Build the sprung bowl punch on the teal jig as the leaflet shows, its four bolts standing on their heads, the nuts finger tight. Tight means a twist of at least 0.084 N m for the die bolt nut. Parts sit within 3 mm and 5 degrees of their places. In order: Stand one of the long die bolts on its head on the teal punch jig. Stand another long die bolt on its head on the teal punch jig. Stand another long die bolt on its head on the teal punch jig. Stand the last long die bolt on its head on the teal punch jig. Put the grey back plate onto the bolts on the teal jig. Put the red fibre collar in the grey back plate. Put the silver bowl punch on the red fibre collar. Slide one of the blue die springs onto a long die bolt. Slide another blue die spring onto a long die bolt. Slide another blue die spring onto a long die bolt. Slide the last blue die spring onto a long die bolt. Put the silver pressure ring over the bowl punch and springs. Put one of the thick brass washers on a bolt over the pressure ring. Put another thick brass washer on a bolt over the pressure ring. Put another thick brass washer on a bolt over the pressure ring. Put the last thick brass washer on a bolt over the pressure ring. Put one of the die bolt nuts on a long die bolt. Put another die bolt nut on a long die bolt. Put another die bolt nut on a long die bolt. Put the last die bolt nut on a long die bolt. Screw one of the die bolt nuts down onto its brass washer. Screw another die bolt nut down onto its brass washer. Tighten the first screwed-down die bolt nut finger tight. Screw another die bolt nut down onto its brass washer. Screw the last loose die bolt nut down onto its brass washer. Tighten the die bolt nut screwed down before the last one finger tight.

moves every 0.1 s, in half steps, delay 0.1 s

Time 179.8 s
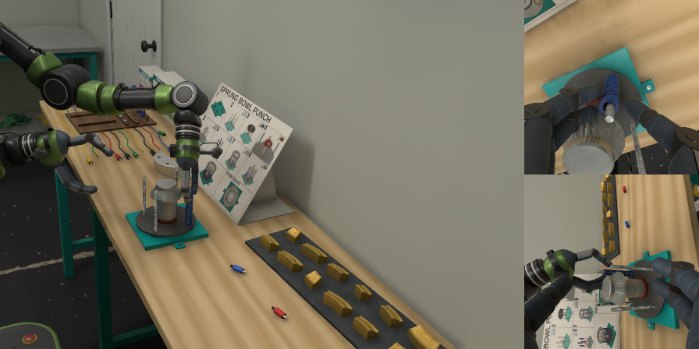C526 R415645537593535486462588471080t500451645i512548646m488548646e360635455 L467662553505600504499504400030t500524646i512477647m488477647e381614592

L478442559498488500500
L465462593498482502500
L459480617500478502500
L453494628500474502500
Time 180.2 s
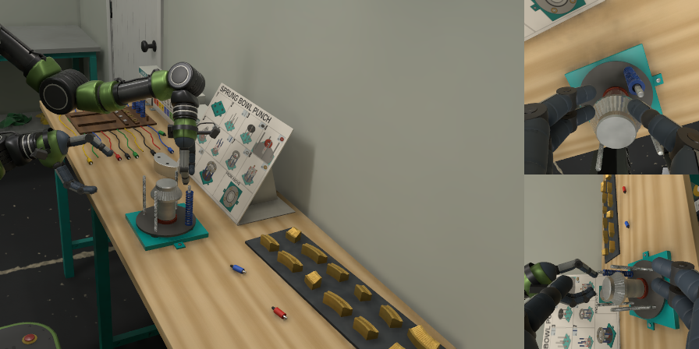C526 R415645537593535486462588471080t500451645i512548646m488548646e360635455 L462654566504600503508503400032t500525646i512476647m488476647e377622599

L451498630500474502500
L451500630500474502500
L453500630500474502500
L453500630500474502500
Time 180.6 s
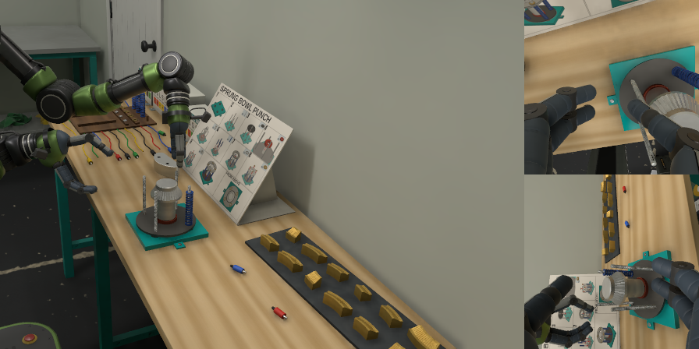C526 R415645537593535486462588471080t500451645i512548646m488548646e360634454 L455654589503600504523503403032t500525646i512476647m488476647e369632609

L452500632500474502500
L452500632500474500500
L452500632500474502500
L453500630500474502500
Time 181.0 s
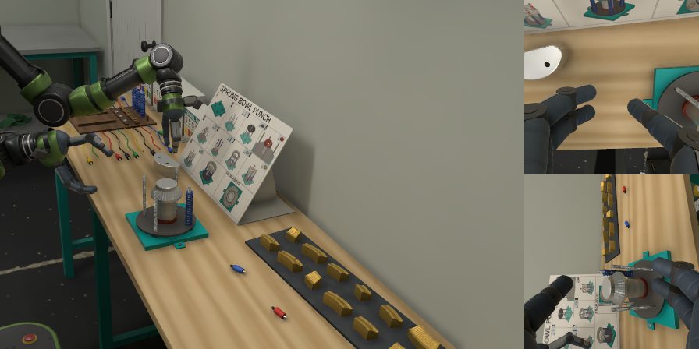C526 R415645537593535486462588471080t500451645i512548646m488548646e360634454 L447655611502600503538503408032t500525646i512476647m488476647e363638619

L453500630500474502500
L453502630500474502500
L452502632500472500500
L452502632500474502500
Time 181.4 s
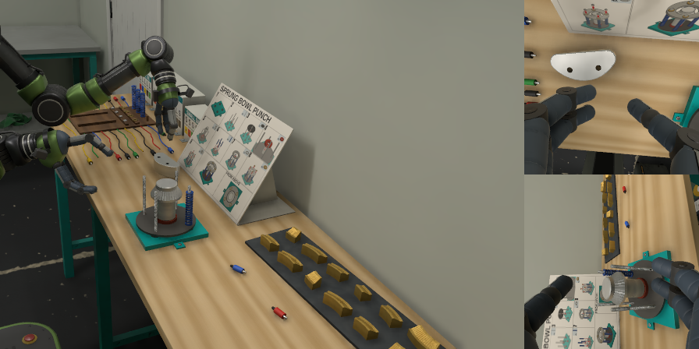C526 R415645537593535486462588471080t500451645i512548646m488548646e360634454 L440655633500600503552503415032t500525646i512476647m488476647e357641628

L452502632500474502500
L453502630500474502500
L453502630502474500500
L453502630502474500500
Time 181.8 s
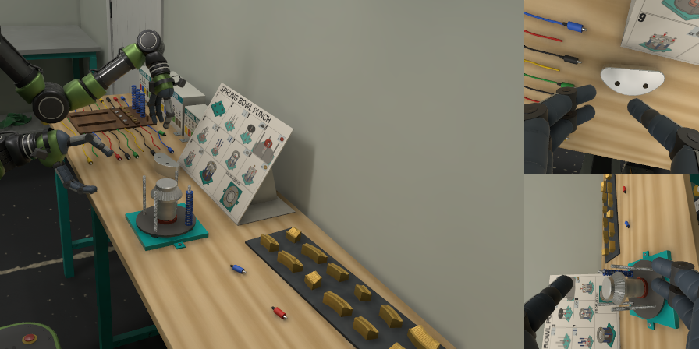C526 R415645537593535486462588471080t500451645i512548646m488548646e360634454 L432655656499600503565503424032t500525646i512476647m488476647e353641636

L451502630502474502500
L451502630500474502500
L451502630500474502500
L454502632500474500500
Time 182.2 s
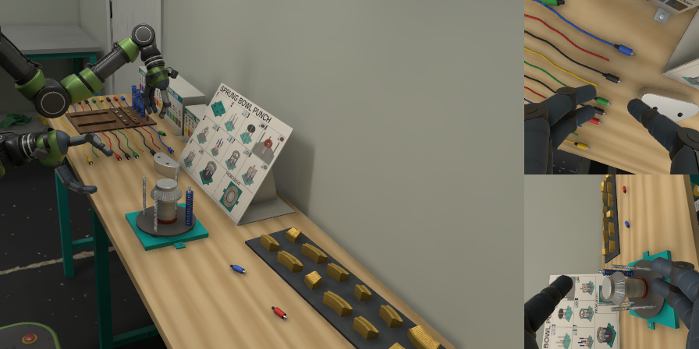C526 R415645537593535486462588471080t500451645i512548646m488548646e360634454 L424656678498600503576503435032t500525646i512476647m488476647e349640645

L454502632500472500500
L453502630500472500500
L453502630502474502500
L453502630502474502500
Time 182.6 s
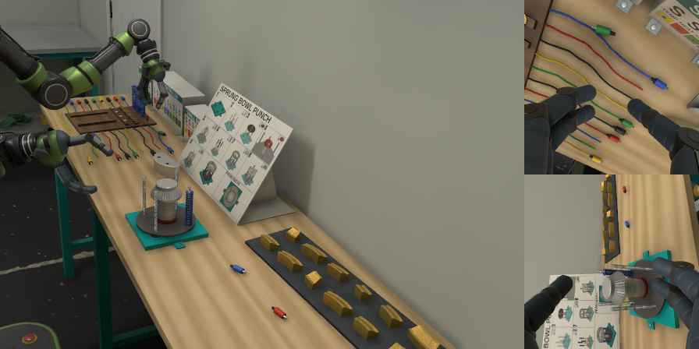C526 R415645537593535486462588471080t500451645i512548646m488548646e360634454 L417657701497600502585503448032t500525646i512476647m488476647e347637655

L453504630502474502500
L453504628500474500500
L453504628500474500500
L453502630500474500500
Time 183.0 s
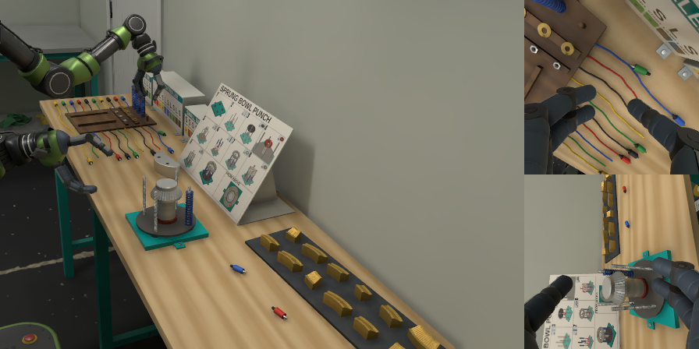C526 R415645538593535486462588471080t500451645i512548646m488548646e360634454 L409658723496600501592504461032t500525646i512476647m488476647e345631666

L453502628502474500500
L455502626502474500500
L457504615502476502500
L467510591500482502500
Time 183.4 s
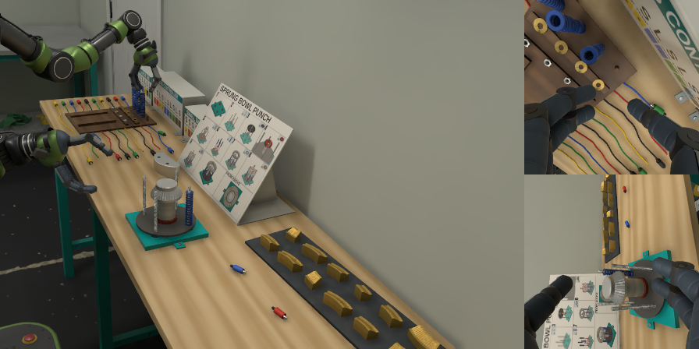C526 R415645538593535486462588471080t500451645i512548646m488548646e360634454 L402659745496600500597504476032t500525646i512476647m488476647e343622677

L478514561502488500500
L487512531502494500500
hold
hold
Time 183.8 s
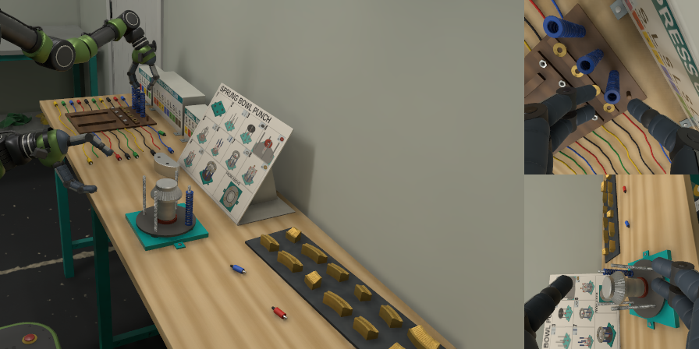C526 R415645538593535486462588471080t500451645i512548646m488548646e360634454 L399661753495600500598505481032t500525646i512476647m488476647e342617682

hold
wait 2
L499500496
L501500496
hold
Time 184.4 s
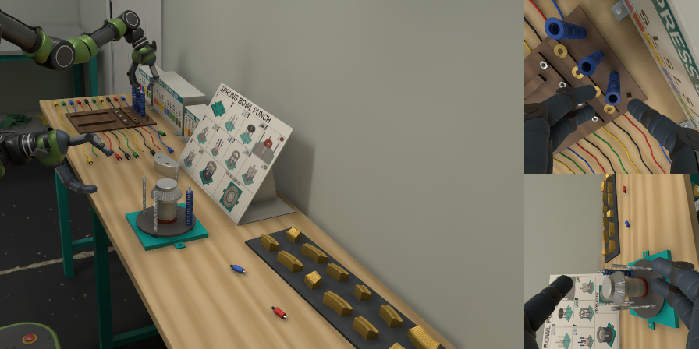C526 R415645538593535486462588471080t500451645i512548646m488548646e360634454 L399661753495600501598505481032t500525646i512476647m488476647e342617681

hold
hold
L487498517
L474500535
L464512549500498500500
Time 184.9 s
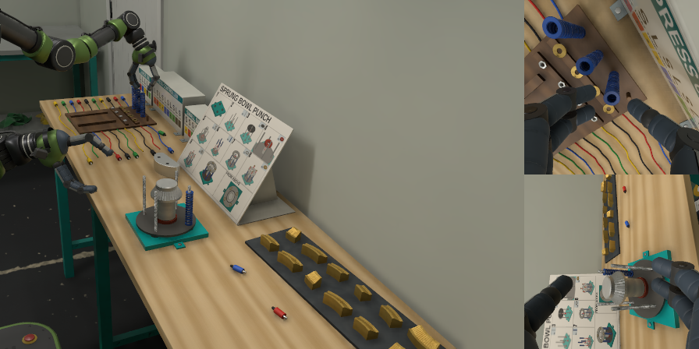C526 R415645538593535486462588471080t500451645i512548646m488548646e360634454 L398661754495600501598505481032t500525646i512476647m488476647e342615683

L465526547
L475536533
L487536517
L496526503
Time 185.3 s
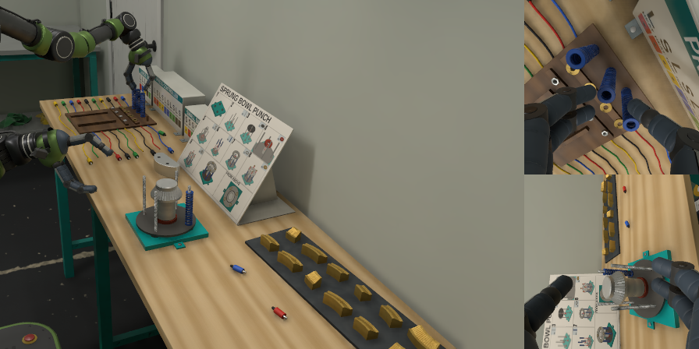C526 R415645538593535486463588471080t500451645i512548646m488548646e360634454 L393666762495600500598505482032t500525646i512476647m488476647e340610687

hold
hold
hold
hold
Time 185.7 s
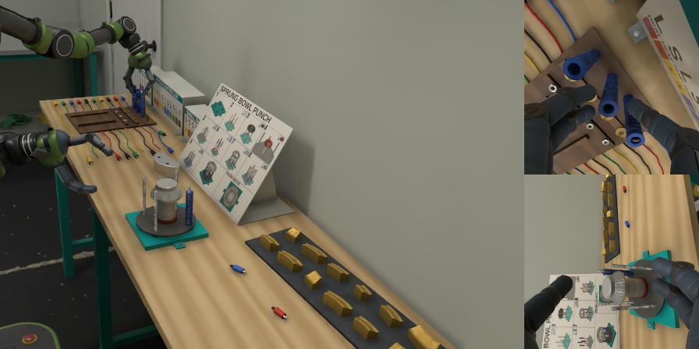C526 R415645538593535486462588471080t500451645i512548646m488548646e360634454 L393668762495600501598505482032t500525646i512476647m488476647e340610687

Lt500495500i500506500m500506500
hold
Lt500495500m500506500
Lt500495500i500506500m500506500
Lt500495500i500506500m500506500
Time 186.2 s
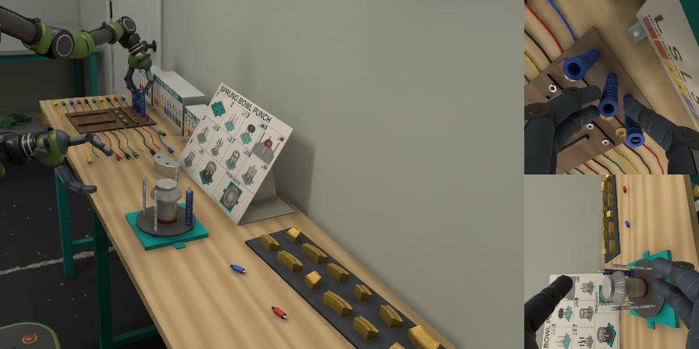C526 R415645538593535486462588471080t500451645i512548646m488548646e360634454 L393668762495600501598505482021t500520646i512482647m488482647e340610687

Lt500495500i500506500m500506500
Lt500495500i500506500m500506500
Lt500499499i500501499m500502499
Lt500493497i500505497m500505497
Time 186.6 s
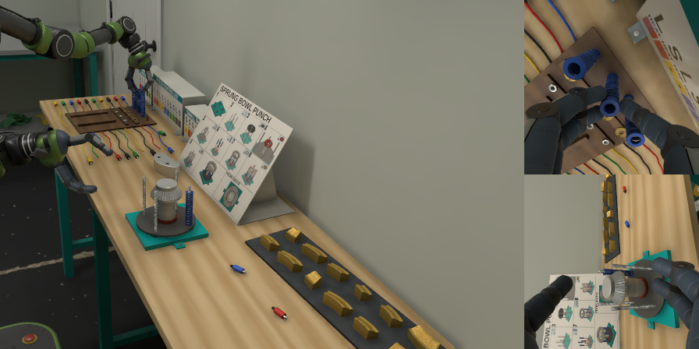C526 R415645538593535486462588471080t500451645i512548646m488548646e360634454 L393668762495600501598505482012t500516646i512487648m488487648e340610687

Lt500487494i500510495m500510495
Lt500483493i500513495m500512495
Lt500485493
hold
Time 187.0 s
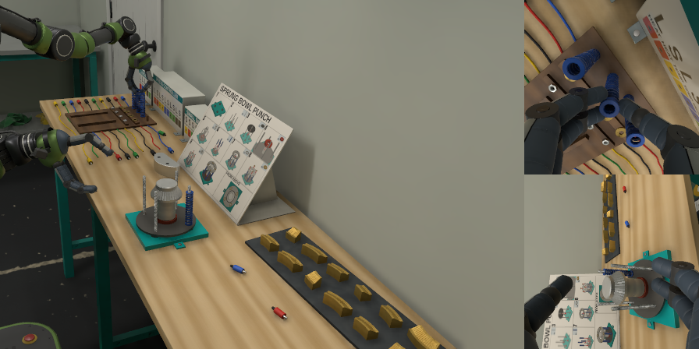C526 R415645538593535486462588471080t500451645i512548646m488548646e360634454 L393668762495600501598505482009t500514645i512487646m488488646e340610687

Lt500486494
Lm500512495
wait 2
L499472496
L495446495500498500500
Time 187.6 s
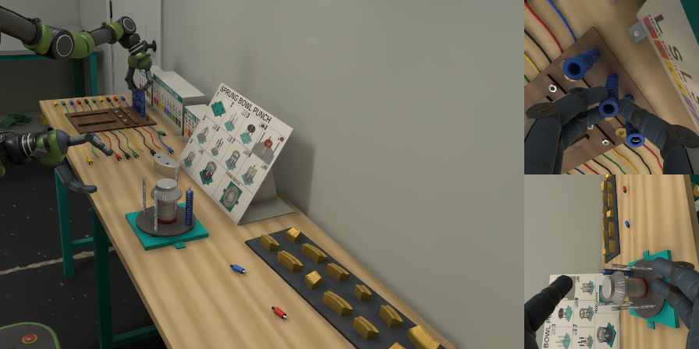C526 R415645538593535486462588471080t500451645i512548646m488548646e360634454 L393668762495600500598505482009t500514644i512487646m488488646e340610687

L477424486502488500500
L454416471500474500500
L429414453500468500500
L416414439500468500500
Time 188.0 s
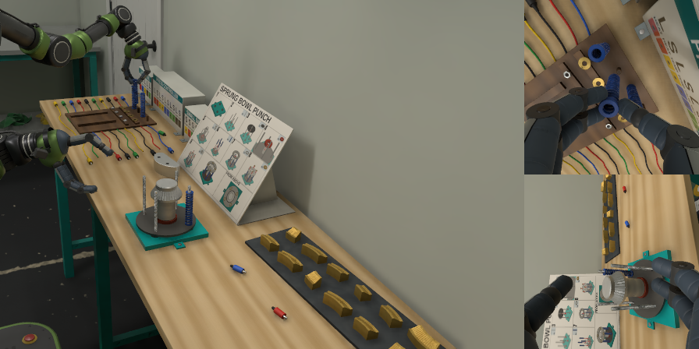C526 R415645538593535486462588471080t500451645i512548646m488548646e360634454 L387655758495600501600505493009t500514644i512487646m488488646e336618683

L418416425500476500500
L430418411500482500500
L453424394501490496500
L477434380505496491500
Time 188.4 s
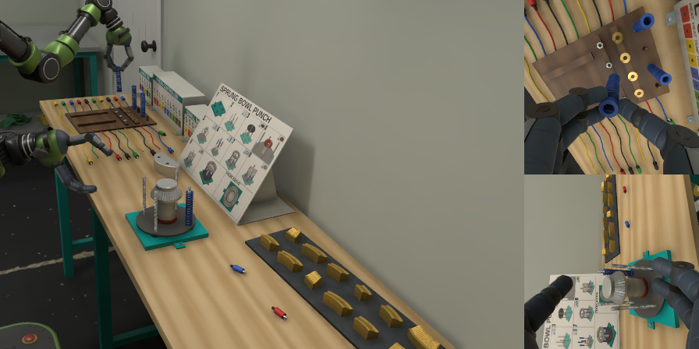C526 R415645538593535486462588471080t500451645i512548646m488548646e360634454 L375641745496600501600503505009t500514644i512487646m488488646e330630676

L502446370508502486500
L519458365511504482500
L533468364509508480500
L544474367507512483500
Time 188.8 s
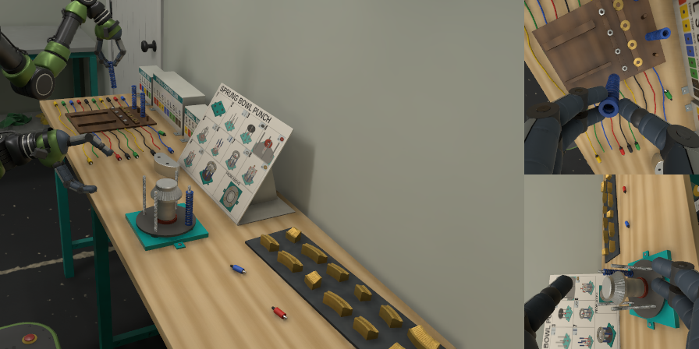C526 R415645538593535486462588471080t500451645i512548646m488548646e360634454 L377633723506600508600494504009t500514644i512487646m488488646e329640664

L553478369504516485500
L557482370502518487500
L559486370500520490500
L559488372499522492500
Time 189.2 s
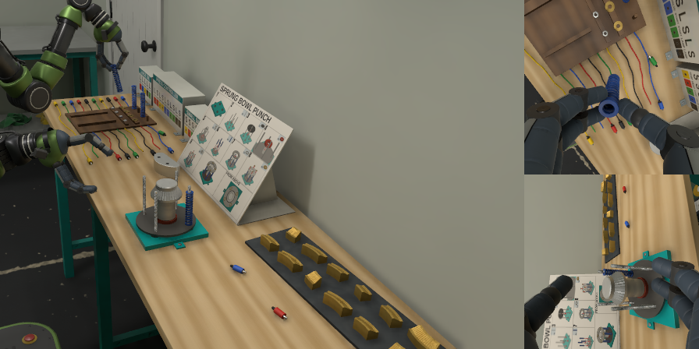C526 R415645538593535486462588471080t500451645i512548646m488548646e360634454 L386630701515598509599486494009t500514644i512487646m488488646e331645653

L561490372497522494500
L561492374497522494500
L564494375497522496500
L564494377498522498500
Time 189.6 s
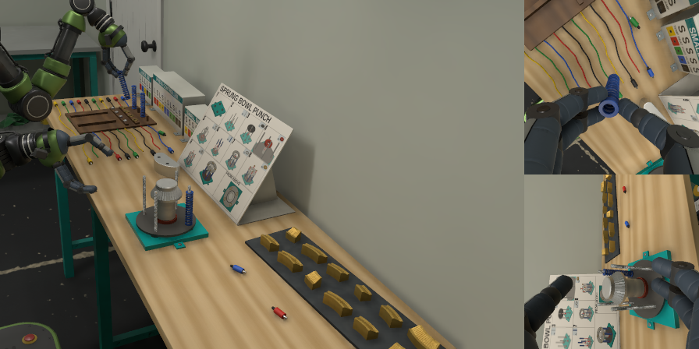C526 R415645537593535486462588471080t500451645i512548646m488548646e360634454 L397628679518598506597483481009t500514644i512487646m488488646e335647644

L564496377496522501500
L564496375496522503500
L566496377497522505500
L566496377499522504500
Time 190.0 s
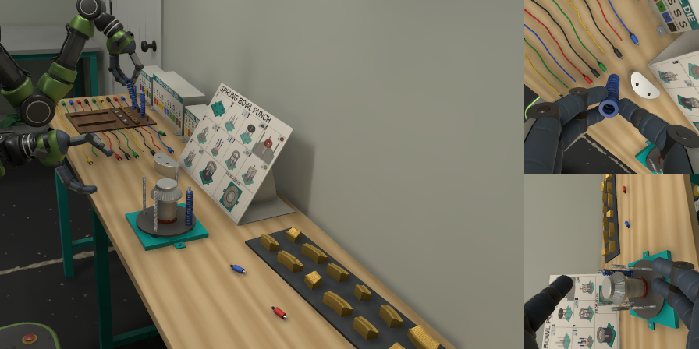C526 R415645537593535486462588471080t500451645i512548646m488548646e360634454 L409628658517598502594484469009t500514644i512487646m488488646e341647637

L566496377499522506500
L566496377499522508500
L568498377500522510500
L568498377500522510500
